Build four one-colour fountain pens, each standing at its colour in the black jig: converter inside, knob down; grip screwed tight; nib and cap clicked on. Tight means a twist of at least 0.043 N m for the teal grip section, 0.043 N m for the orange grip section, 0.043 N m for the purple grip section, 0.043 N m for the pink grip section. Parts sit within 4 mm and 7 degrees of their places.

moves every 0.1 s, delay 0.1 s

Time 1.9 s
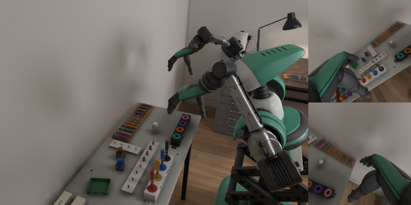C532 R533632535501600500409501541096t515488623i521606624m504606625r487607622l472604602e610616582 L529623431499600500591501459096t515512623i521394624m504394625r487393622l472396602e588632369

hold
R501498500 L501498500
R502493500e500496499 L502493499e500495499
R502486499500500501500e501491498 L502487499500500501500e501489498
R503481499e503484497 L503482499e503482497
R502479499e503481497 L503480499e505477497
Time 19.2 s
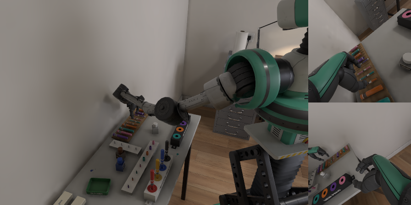C532 R570683544430541441448528581025t515527624i524567625m506568625r490540567l479539560e681647498 L472692524500600501463501407026t515482624i515425626m506457574r490460567l478461560e514630442

R499502489486501501500
R500501495493500500500
R500500499498500500500
R500499500500500500500
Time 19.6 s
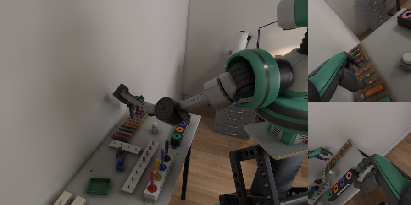C532 R569684540429529436448540575025t515527624i524567625m506568625r490540567l479539560e679648496 L472692524500600501463501407026t515482624i515425626m506457574r490460567l478461560e514630442

hold
R500500500
L499500501500500502500
L495502504502500507500
L490505508505500514500
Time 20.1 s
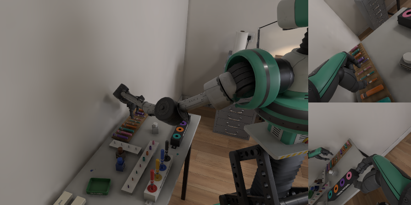C532 R569684540429529436448540576025t515527624i524567625m506568625r490540567l479539560e679648496 L471692525498600501463500407026t515482624i515425626m506457574r490460567l478461560e514631441

L485508512507500520500
L482510515509500524500
L481511516510500526500
L482512515509500524500
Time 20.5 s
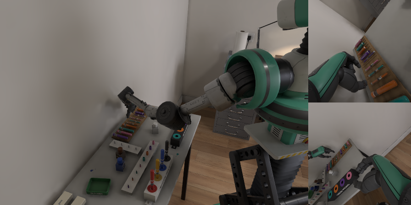C532 R569683540429529436448540576025t515527624i524567625m506568625r490540567l479539560e679648496 L464695531470595512463500407026t515482624i515425626m506457574r490460567l478461560e516634439

L484513513507500521500
L487514509505500515500
L493516505503500508500
L498515502
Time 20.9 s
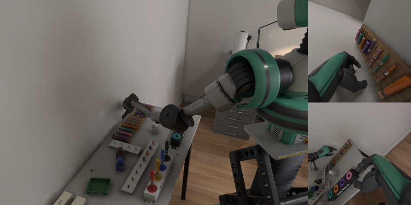C532 R569684540429529436448540576025t515527624i524567625m506568625r490540567l479539560e679648496 L457700536448583521462500407026t515482624i515425626m506457574r490460567l478461560e519637439

L501513500
L503509499
L507505498
L510502496
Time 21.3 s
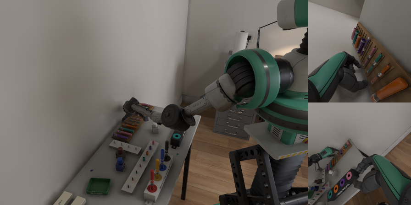C532 R569684540429529436448540576025t515527624i524567625m506568625r490540567l479539560e679648496 L458705536447582521463500407026t515482624i515425626m506457574r490460567l478461560e521638442

L512500495
L514500495
L513500495
L510499496
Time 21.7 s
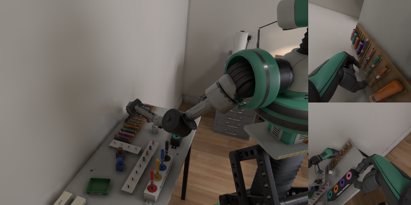C532 R569684540429529436448540576025t515527624i524567625m506568625r490540567l479539560e679648496 L463705534447582521463500407026t514482624i515425626m506457574r490460567l478461560e522640436

L505497498
L501492500500500499500t502500500
L499485501499500496500
L498478501497500491500t501500500
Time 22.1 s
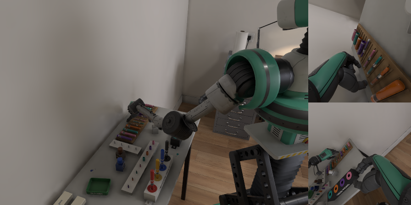C532 R569684540429529436448540576025t515527624i524567625m506568625r490540567l479539560e679648496 L464703533448583521463500407026t515482624i515425626m506457574r490460567l478461560e522641433

L498471501494500484500t499500500
L498470500493500482500t499500500
L499475500494500484500
L500485500496500489500
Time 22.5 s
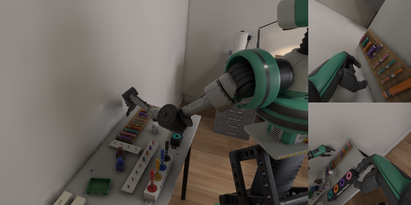C532 R569683540429529436448540576025t515527624i524567625m506568625r490540567l479539560e679648496 L464693533466593514463500407026t515482624i515425626m506457574r490460567l478461560e517636437

L500493500
L500498500
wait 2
Lt500501500i500499500
Lt500506501i500492501
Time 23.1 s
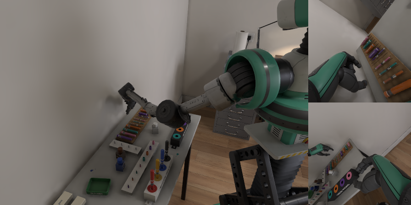C532 R569684540429529436448540576025t515527624i524567625m506568625r490540567l479539560e679648496 L465690533472595511463500407026t515482624i515425626m506457574r490460567l478461560e516633440

Lt500517501i500482501
Lt500522500i500478499
Lt500523498i500481498
Lt500516497i500487497
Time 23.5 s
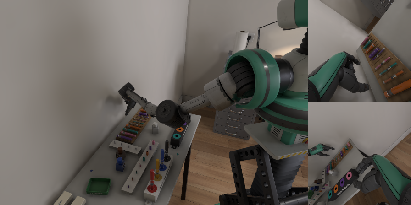C532 R569684540429529436448540576025t515527624i524567625m506568625r490540567l479539560e679648496 L465690533472595511463500407049t515497626i515408627m506457574r490460567l478461560e516633440

Li500493498
Lt500503499
hold
hold
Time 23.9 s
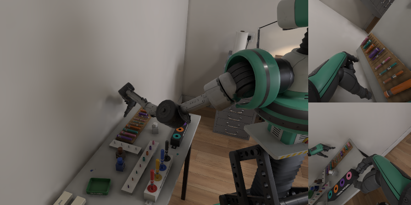C532 R569684540429529436448540576025t515527624i524567625m506568625r490540567l479539560e679648496 L465690533472595511463500407070t515512623i515398625m506457574r490460567l478461560e516633440

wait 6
L500499492499500497500t500493502i500502501
L499498482498500494500t500487502i500507501
L498499466497500491500t500485500i500512500
L498503454496500488500t500488497i500511497
